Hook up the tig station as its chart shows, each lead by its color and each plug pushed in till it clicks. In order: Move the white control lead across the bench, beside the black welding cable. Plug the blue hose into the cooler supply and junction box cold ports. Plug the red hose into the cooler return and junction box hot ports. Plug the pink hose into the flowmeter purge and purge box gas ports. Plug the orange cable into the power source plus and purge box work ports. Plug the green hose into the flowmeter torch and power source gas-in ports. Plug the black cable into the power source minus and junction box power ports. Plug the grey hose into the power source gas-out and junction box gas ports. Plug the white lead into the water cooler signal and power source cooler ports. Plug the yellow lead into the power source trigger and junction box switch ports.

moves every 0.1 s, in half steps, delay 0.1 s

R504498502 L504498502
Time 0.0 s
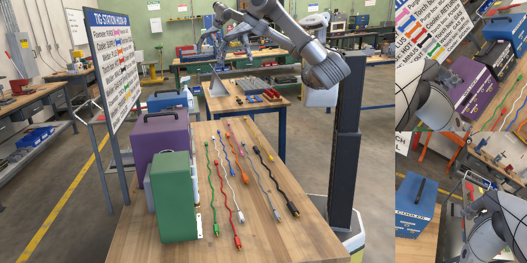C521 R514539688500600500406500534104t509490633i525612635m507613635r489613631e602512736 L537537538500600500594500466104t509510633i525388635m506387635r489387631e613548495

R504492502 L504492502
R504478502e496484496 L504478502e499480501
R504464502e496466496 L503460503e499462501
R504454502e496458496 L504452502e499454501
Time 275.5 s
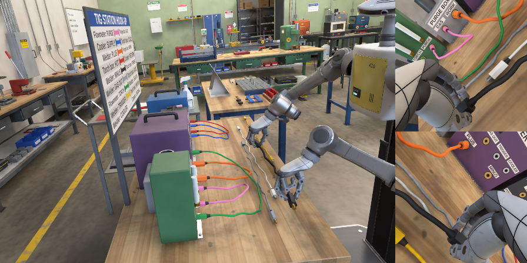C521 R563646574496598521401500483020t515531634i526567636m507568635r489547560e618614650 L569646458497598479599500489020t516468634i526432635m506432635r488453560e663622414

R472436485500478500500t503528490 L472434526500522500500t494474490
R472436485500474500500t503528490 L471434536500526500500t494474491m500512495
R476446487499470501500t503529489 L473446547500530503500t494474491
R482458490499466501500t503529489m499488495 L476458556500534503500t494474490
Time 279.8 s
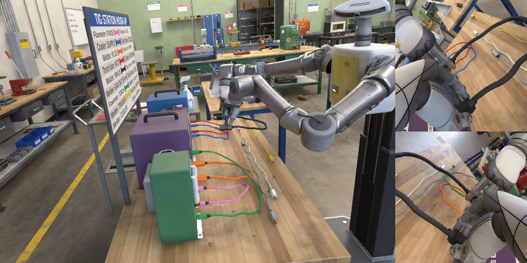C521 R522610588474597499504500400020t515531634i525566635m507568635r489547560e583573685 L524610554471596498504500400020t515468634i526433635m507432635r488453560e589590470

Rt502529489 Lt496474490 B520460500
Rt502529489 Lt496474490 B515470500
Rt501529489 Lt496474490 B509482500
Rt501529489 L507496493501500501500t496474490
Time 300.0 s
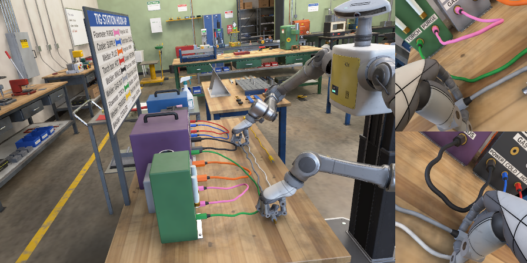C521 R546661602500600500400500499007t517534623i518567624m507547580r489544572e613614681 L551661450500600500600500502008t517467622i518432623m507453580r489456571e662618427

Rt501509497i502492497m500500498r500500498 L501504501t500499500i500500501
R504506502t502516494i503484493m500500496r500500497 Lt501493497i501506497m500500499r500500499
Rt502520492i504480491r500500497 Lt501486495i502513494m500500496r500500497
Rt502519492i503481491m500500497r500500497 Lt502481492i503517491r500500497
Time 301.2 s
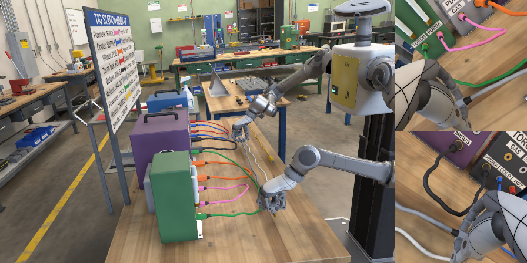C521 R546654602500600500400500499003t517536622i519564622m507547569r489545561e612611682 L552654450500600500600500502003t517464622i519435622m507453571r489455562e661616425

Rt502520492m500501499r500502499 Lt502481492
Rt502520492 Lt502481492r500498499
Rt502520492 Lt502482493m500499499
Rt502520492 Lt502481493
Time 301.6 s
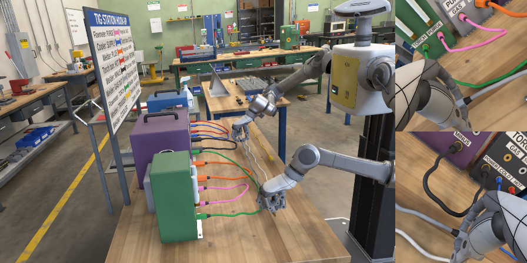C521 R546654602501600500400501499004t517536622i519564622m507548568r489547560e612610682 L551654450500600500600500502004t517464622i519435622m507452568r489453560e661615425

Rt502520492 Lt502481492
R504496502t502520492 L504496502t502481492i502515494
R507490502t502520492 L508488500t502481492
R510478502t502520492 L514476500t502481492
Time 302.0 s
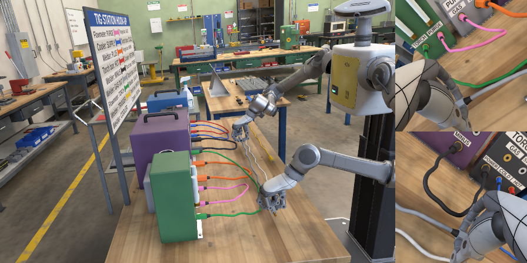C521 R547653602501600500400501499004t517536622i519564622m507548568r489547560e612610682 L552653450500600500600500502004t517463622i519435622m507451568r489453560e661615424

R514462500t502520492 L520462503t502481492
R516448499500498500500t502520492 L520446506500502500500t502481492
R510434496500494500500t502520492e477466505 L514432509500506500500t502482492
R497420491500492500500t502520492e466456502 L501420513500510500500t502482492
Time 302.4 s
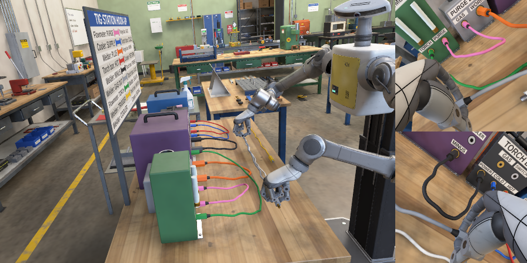C521 R549643601500600500400500497004t517536622i519564622m507548568r489547560e609606684 L555643451499600500600501500004t517463622i519435622m507451568r489453560e663610421

R483416488501486501500t502520492e460450499 L487416521499514501500t502481492
R476420487501480501500t502520492e462448497 L476418530499518501500t502481492
R475432491501476501500t502520492e473450503 L472428543499524501500t502482492
R476446498501472501500t502520492 L473444556499528501500t502482492
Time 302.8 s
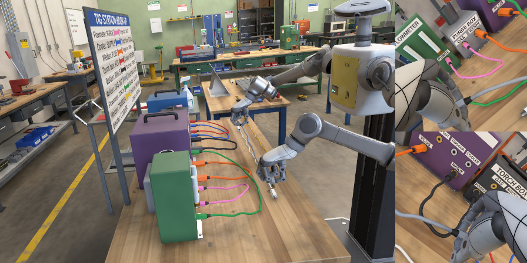C521 R545628599499600501401499486004t517536622i519564622m507548568r489547560e603598684 L552628455498600499599501489004t517463622i519435622m507451568r489453560e656603418

R479462504501468504500t502520492 L475462570497532503500t502481492
R481476509501464504500t502520492 L476474580498536504500t502481492
R483484514501462504500t502520492 L477480584498538504500t502482492
R481484515501462504500t502520492 L480484584498538504500t502482492
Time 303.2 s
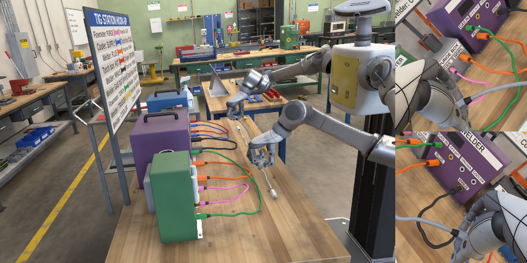C521 R539620600496600503409497458004t517536622i519564622m507548568r489547560e603587688 L545620473495600497592503461004t517463622i519435622m507451568r489453560e641599420

R481484515501462504500t502520492 L480486584498538504500t502481492
R483486514501462504500t502520492 L477486584498536504500t502481492
R483486514501462504500t502520492 L477484584497536503500t502482492
R483486514501462504500t502520492 L479484583497538503500t502482492
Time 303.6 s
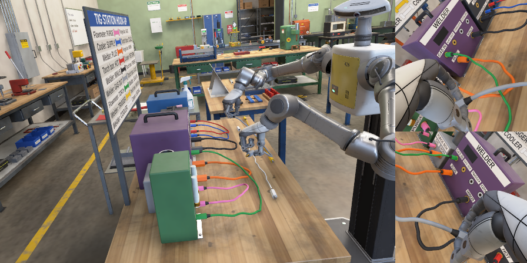C521 R535618602492600503425496434004t517536622i519564622m507548568r489547560e604580693 L540617491492600496578503437004t517463622i519435622m507451568r489453560e628598426

R484486512501462504500t502520492 L479484583498538504500t502481492
R484486512503462503500t502520492 L479484583498538504500t502481492
R484484512503462503500t502520492 L479482583498536504500t502481492e433498549
R483484514501464504500t502520492 L480484581498536504500t502482492e435498553
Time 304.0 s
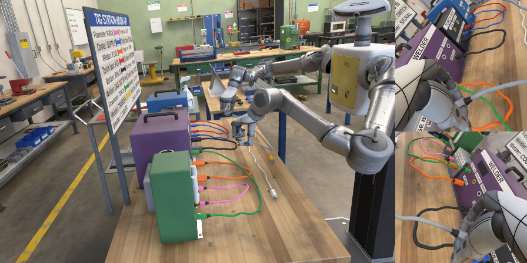C521 R531615605489599503444496417004t517536622i519564622m507548568r489547560e604574694 L535615507489599496559503420004t517463622i519435622m507451568r489453560e617597432

R481484512501464504500t502520492 L480486581498538504500t502482492
R483484511503462503500t502520492 L479484583498538504500t502481492
R483484511503462503500t502520492 L479484583497536503500t502481492i503514494
R483484511503464503500t502520492 L481484579497534503500t502481492
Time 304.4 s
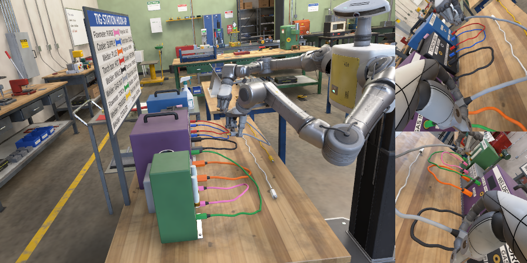C521 R526612608485599501473497404004t517536623i519564622m507548568r489547560e601568693 L530612528485599497531502405004t517463622i519435622m507451568r489453560e600594447

R487486509503468503500t502520492 L482484569498532504500t502482492
R490488507503472503500t502520492 L487488556498526504500t502482492
R494490505503480503500t502520492 L492490538500518503500t502482492i501515493
R497492503501488501500t502520492 L496494523501512501500t502482492
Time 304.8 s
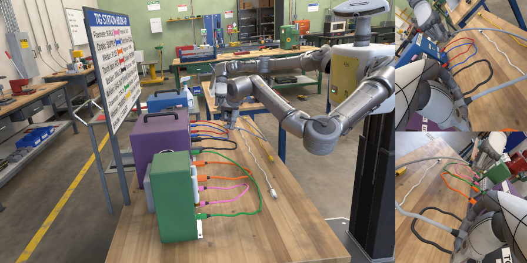C521 R523610610483599499494498400004t517536623i519564622m507548568r489547560e598567690 L526609541483599499512501401004t517463622i519435622m507451568r489453560e592590457

Rt502520492 L500494508t502482492
Rt502520492 Lt502482492
Rt502520492 Lt502482492
Rt502520492 Lt502482492
Rt502520492 Lt502482492
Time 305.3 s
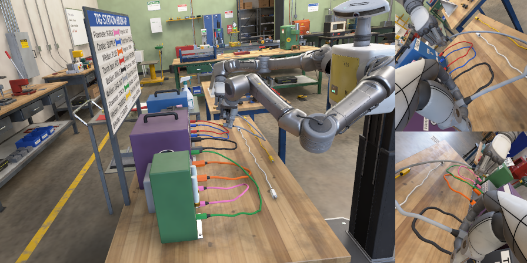C521 R523610610483599499496498400004t517536623i519564622m507548568r489547560e598567690 L526609542482598500509502400004t517463622i519435622m507451568r489453560e591590458

Rt502520491 Lt502482492
R503498497t502520491 L503500497t502482492i503514494
Rt502520492 L504500496t502482492
Rt502520492 Lt502482492
Rt502520492 Lt502482492
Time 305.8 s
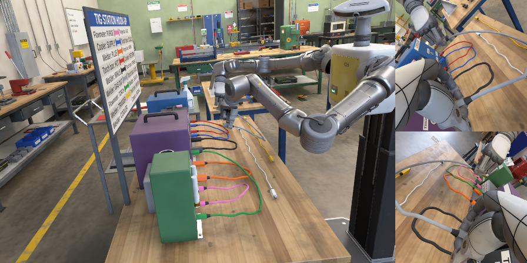C521 R523610610483599499496498400003t517536622i519564622m507548568r489547560e598567690 L526609542482598500509502400004t517463622i520435622m507451568r489453560e591590458

R501498499t502520492 L501498499t502482492
Rt502520492 Lt502482492
Rt502520492 Lt502482492 B504500500
Rt502520491 Lt502482492 B513499501
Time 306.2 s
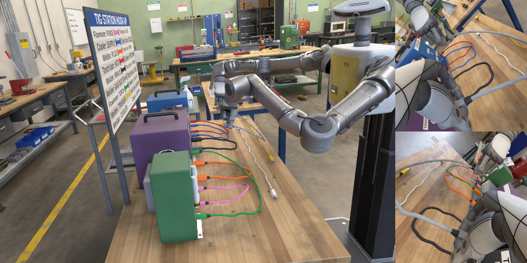C521 R522610610483598499496498400004t517536623i519564622m507548568r489547560e597568690 L525609542482598500509502400004t517463622i520435622m507451568r489453560e591590458

Rt502520491 Lt502482492 B522499501
Rt502520492 L494504500499500499500 B523499500
Rt502520492 L496502498 B515499500
Rt502520492
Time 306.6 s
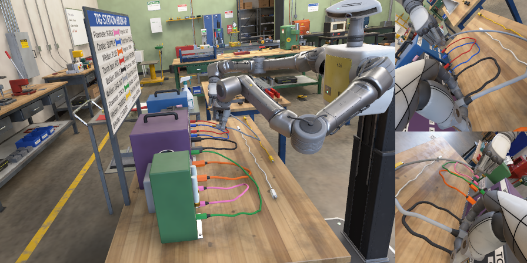C521 R513611609483599499496498400003t517536622i519564622m507548568r489547560e590568689 L516610541483599499509501400004t517463622i520435622m507451568r489453560e583590458

Rt502520492
Rt502520491
Rt502520491
Rt502520492
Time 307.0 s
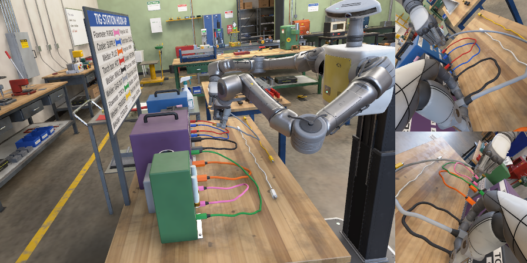C521 R515609610482598499496498400003t517536622i519564622m507548568r489547560e589567690 L518608541482598499509501400004t517463622i520435622m507451568r489453560e582590458

Rt502520492
Rt502520492
Rt502520491
Rt502520491
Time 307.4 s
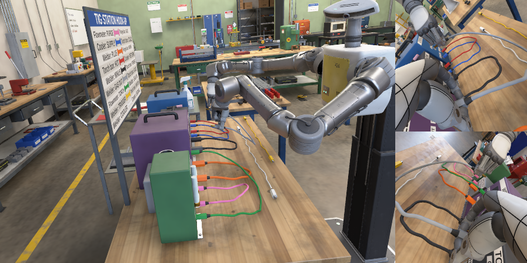C521 R513610609483599499496498400003t517536622i519564622m507548568r489547560e588568689 L516609541483599499510501400004t517463622i520435622m507451568r489453560e582590458

Rt502520492
Rt502520492
R494504497t502520492 L494504500
R489510497t502520491 L487510498
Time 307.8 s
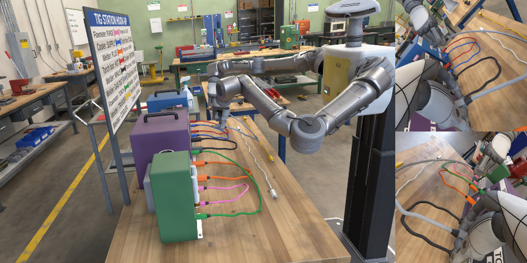C521 R513610609483599499496498400003t517536622i519564622m507548568r489547560e589568689 L517609541483598499509501400004t517463622i520435622m507451568r489453560e582590458

R477520496t502520491 L475520496
R463530496t502520492 L463530496
R452540496t502520492 L452540496
R449548496t502520492 L448548497
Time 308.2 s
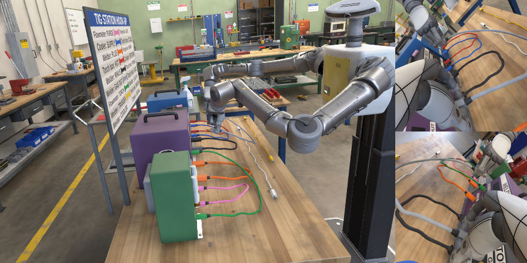C521 R505617609483599498496498400003t517536622i519564622m507548568r489547560e584572684 L508616541483599499509501400004t518463622i520435622m507451568r489453560e580591462

R455550496501500501500t502520491 L453548497
R466546496t502520491 L465546497
R477538496501500501500t502520491 L477538496
R486532497t502520492i503483492 L487532498
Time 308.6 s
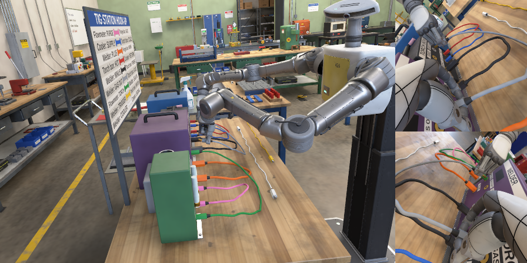C521 R496627608484599499496498400003t517536622i519564622m507548568r489547560e579577677 L499627541484599499509501400004t518463622i520435622m507451568r489453560e579593468

R493524498t502520492 L492522497
R496516498t502520492 L494516497
R499506499t502520492 L497508500
Rt502520491
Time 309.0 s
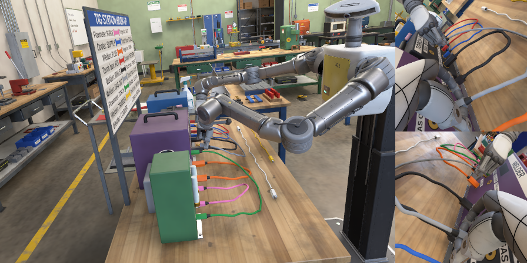C521 R495632608483599499496498400004t517536622i519564622m507548568r489547560e579580675 L497631541483599499509501400004t518463622i520435622m507451568r489453560e579594470

Rt502520491
Rt502520491
R501498499t502520492
R501498499t502520492
Rt502520492
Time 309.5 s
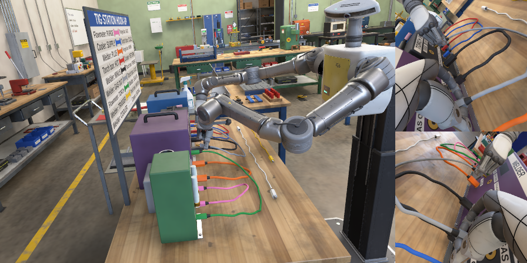C521 R494632608483599499496498400003t517536622i519564622m507548568r489547560e579580675 L497631541483598499509501400004t518463622i520435622m507451568r489453560e579594470

Rt502520492
Rt502520492 L503496500
Rt502520491 Lt505482492i501514494
Rt502520491
Rt502520491
Rt502520492
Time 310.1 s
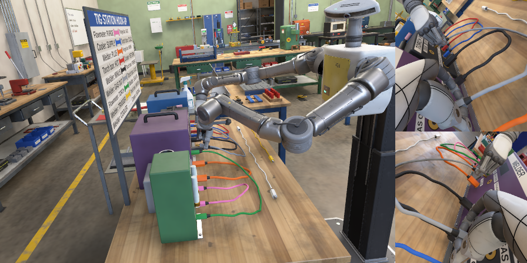C521 R494632608483599499496498400003t517536622i519564622m507548568r489547560e579580675 L497631541483598499510501400004t518463622i519435622m507451568r489453560e579594470

Rt502520492
Rt502520492
R501498499t503520492 L501498499
R494498497t503520491 L496500498500502500500
R489498497t503520491 L490500498500504497500
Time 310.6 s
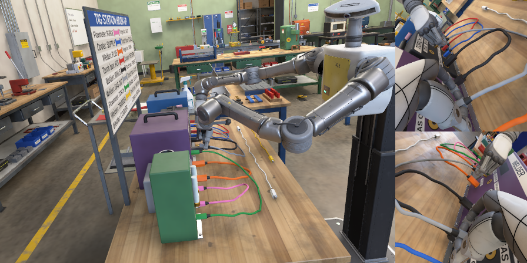C521 R494632608483599499496498400003t517536622i519564622m507548568r489547560e578580675 L497631541483598499509501400004t518463622i519435622m507451568r489453560e578594470

R483500497501498499500t503520491 L484500498
R480500497t503520492 L482500498499502499500
R483498497t503520492 L484500498500502500500
R489496497t503520492 L487496498
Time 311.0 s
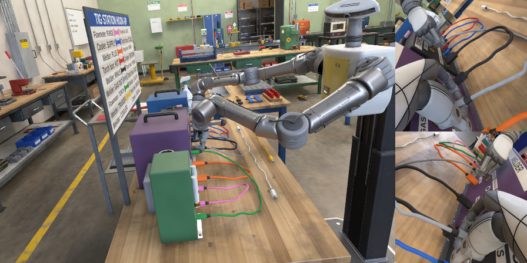C521 R489632608484599499497499400003t517536622i519564622m507548568r489547560e575579669 L492632541485599500507501400004t518463622i519435622m507451568r489453560e576592474

R496492498t503520492 L494492497
R499486499t503520492 L499488499
R500484500t503520491 L500486500
R500484497t503520491 L500486500500500503500
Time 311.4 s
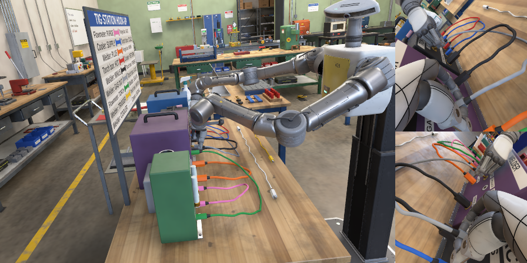C521 R488631608484599499497499400003t517537622i519564622m507548568r489547560e574578668 L491630541484599500507501400003t518462621i519435623m507451568r489453560e575590475

R499488499500502503500t502519492 L499490499
R499492499500500506500t502519492 L497492497500500506500
R499494499500500506500t503519492 L499494499
Rt503519492e495494494
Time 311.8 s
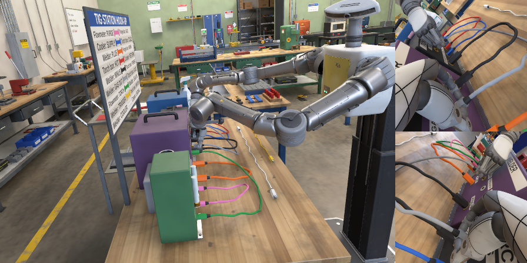C521 R488630608482598499497499400003t517537622i519564622m507548568r489547560e574578669 L491629541482598500507501400003t518462621i519435623m507451568r489453560e575590475

Rt503519492
Rt503519492
Rt503519492
R500494500500500503500t503524489i504479488 L500496497500500503500t505478490i504519490
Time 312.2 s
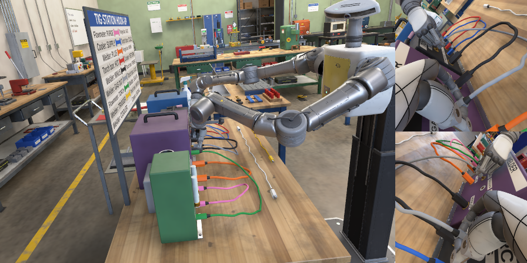C521 R488630608481598500496499400003t517537622i519564622m507548568r489547560e574578669 L490629541482598500507501400003t518462621i519435623m507451568r489453560e575590475

R499494499500500508500t505531484i506473482 L499496499500500508500t506471485i506526484
R496494498499500517500t505532483i506472481 L497496500499502517500t506470484i506527483
R493494498498500524500t505533483 L496494498498502524500t506468483i506528483
R490494498496500525500t504532483i506471481 L493494498498502524500t506468483
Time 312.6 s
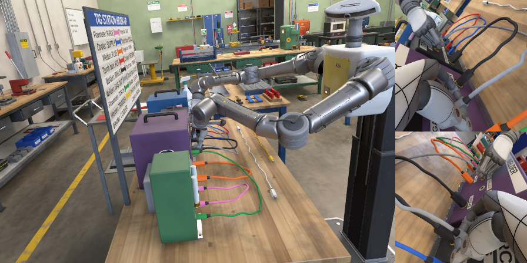C521 R487629608473596499497498400002t518537622i519564622m507548568r489547560e576578671 L490630540474597499506501400003t518462621i519435622m507451568r489453560e576592473

R490494498498500518500t504532483 L490494501499502517500t506468483
R489494500t504532484 L487494501
R483494497t504532484 L483494499
R479496498t505532484 L477494499t504468483i506528482
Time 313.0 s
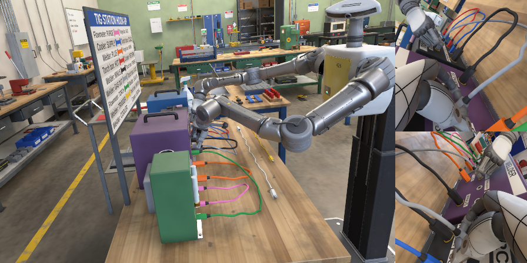C521 R485629608464593498497497400002t518538622i520564622m507548568r489547560e578581674 L488629540466594499506501400003t518462622i519436622m507451568r489453560e578594471

R477496496t505532484 L477496499t504468483
R477496496t504532484 L477496499t504468483
Rt504532483 Lt504468483
Rt504532483 Lt504467483
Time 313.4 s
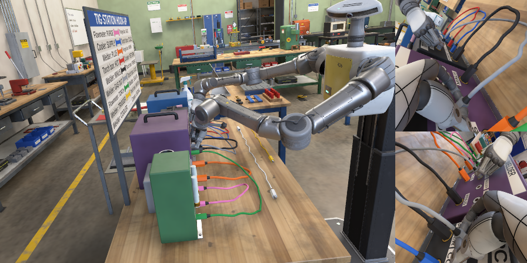C521 R484629608463593498498497400002t518538622i519564622m507548568r489547559e577581672 L487629540464593499505501400003t517463622i519436622m507451568r489453560e577594473

Rt504532483 Lt504467483
R483496499t504532484 Lt504467483
Rt503524490i504478488 L484496498t502476489i504520488
R484496498t501507498i501493497 L487496498t500493498i501507498
R487496498t500499500i501500500r500500501 Lt500501500i500500501
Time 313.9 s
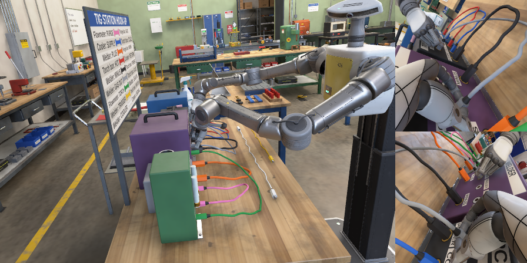C521 R484629607463593498498497400003t517537622i519564622m507548568r489547559e577581672 L487629540464593499505501400004t517464622i519436622m507451568r489453559e577594473

R492496500i500501500r500500501 L493498498i500499500
R497496500r500500501 L497498497
R504492499500500497500t500500499i500501500r500501500 L504494499500500497500t500500499i500500499
R511486498t500498500i500503500 L513486499t499503500i499498500
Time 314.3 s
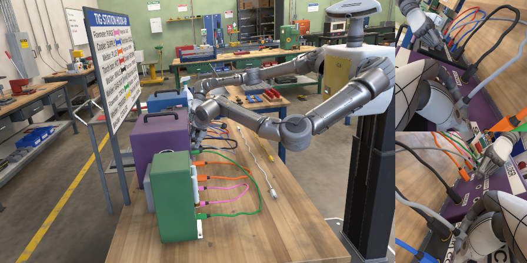C521 R484629608462593498498497400006t517535622i519566623m507548568r488546559e578581674 L487629540463593499504501400007t517465622i519434623m507451568r489453560e578594472

R523474498t499493500i499507500m500499504r501500503 L523474501t499507500i499493500m500501504r500501502
R537462501500502497500t499496500i499503500m500499506r501499505 L535462500501498499500t499503500i499496500m500501505r500501503
R552454503500506497500t499496500i499504500m500500506r500499506 L551454502501494499500t499504500i499495501m500500506r500501506
R562450502497512497500m500500506r500499506 L564452501503488497500m500500506r500501506
